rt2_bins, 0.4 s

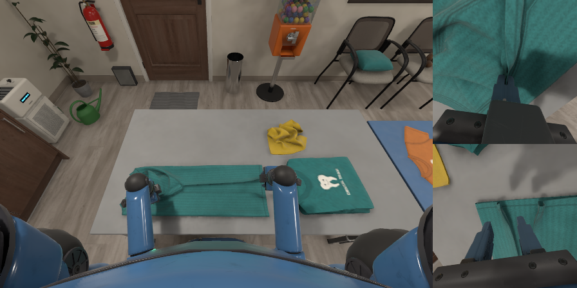R 412 -221 882, 34 0 -94, -94 -1 -35, 42. L 349 279 819, 8 0 -100, -91 -41 -8, 3. Base. Head 0 56. Camera 101 0 1631, 56 0 -83, 0 -100 0

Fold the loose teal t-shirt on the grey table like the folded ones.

0 128 128 128 128 128 128 142 117 124 130 128 115 133 243 128 128 128 128 128
